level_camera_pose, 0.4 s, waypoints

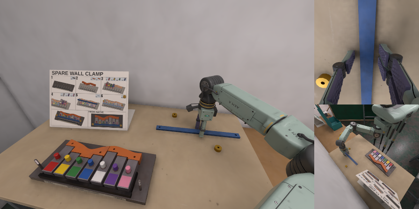R 218 461 484, 0 100 0, 15 0 99, 46. Base. Camera 481, 0 54 84, 100 0 0
R554615371500600500515500599046 B500500500

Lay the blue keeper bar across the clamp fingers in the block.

R554616371500600500515500599005
